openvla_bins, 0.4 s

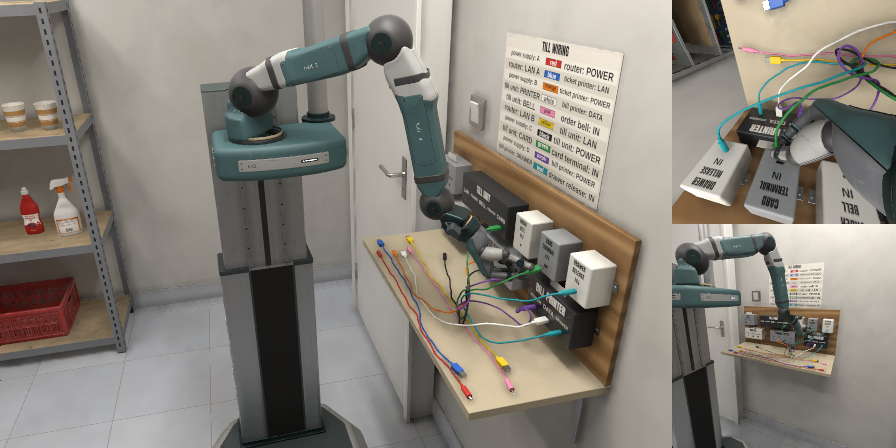R 405 97 1177, 89 19 -41, 6 85 52, 0, tips 16 39 125, 16 57 126, 7 46 63. Base. Camera 1664, -3 -91 -41

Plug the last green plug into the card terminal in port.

130 128 128 128 128 128 0 128 128 128 128 128 128 128 128 128 128 128 128
